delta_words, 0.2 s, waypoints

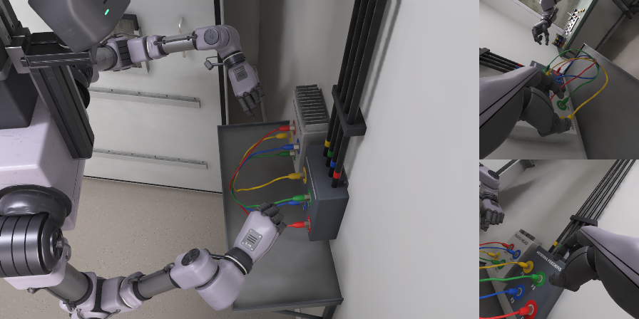R 65 937 564, 53 55 64, 30 -83 47, 13, tips 15 27 125, 22 67 126, 5 43 74, -11 40 66, -27 38 59. L 27 993 974, 43 89 -14, -11 21 97, 24, tips 15 -19 124, 23 -73 125, 5 -43 74, -11 -40 66, -27 -37 59. Base. Camera 1211, -1 79 62, 100 1 0

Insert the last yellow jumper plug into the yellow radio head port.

done
